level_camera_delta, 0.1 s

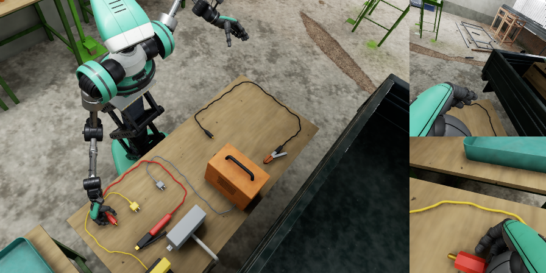R -322 1409 371, 60 79 -11, -61 37 -70, 25, tips 15 19 124, 15 73 124, 6 43 74, -10 41 66, -22 40 60. L 236 855 1047, 50 55 -66, -74 -12 -66, 96, tips 15 12 123, 21 -106 124, 4 -106 125, -13 -107 122, -28 -104 102. Base. Camera 2281, 8 85 52, 100 -10 0

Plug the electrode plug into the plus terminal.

R501506502500500500501t500500500i500502501m500500501r500500500l500500499 L500500499 B500500500
